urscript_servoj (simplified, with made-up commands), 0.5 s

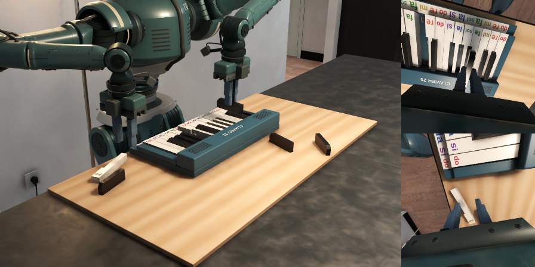R joints 73 97 -75 138 -89 87 -54, 273 -358 91, 0 1 -100, 100 8 0, 34. L joints 114 10 -110 107 -67 70 86, 350 -16 116, -5 1 -100, 3 100 1, 11. Torso joints 437. Base. Camera 1120 -1115 587, -57 72 -40, 78 62 -1
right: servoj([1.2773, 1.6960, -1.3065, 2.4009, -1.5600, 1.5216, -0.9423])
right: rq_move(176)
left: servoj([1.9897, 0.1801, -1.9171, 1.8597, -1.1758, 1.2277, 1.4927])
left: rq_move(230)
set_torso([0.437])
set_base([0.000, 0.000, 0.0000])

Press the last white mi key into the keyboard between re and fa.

right: servoj([1.2555, 1.8209, -1.4314, 2.3813, -1.6381, 1.4020, -1.3176])
left: servoj([1.9820, 0.1601, -1.9268, 1.8690, -1.1886, 1.2054, 1.5451])
left: rq_move(255)
set_torso([0.436])
